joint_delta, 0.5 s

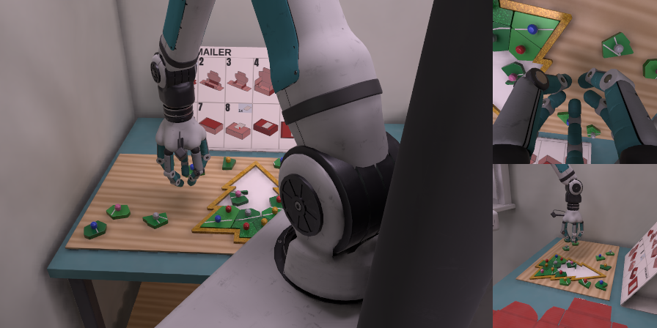R joints 21 28 117 -1 36 -12, 496 -169 884, 0 -1 -100, 99 -15 0, 24, tips 0 -20 147, 20 -6 147, 12 17 147, -12 16 147, -19 -6 147. Torso joints 678. Base. Camera -73 354 1412, 51 -67 -55, -80 -61 0

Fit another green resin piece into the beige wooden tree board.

R385586364506548578501t500500500i500500500m500500500r500500500l499500500 B500500500
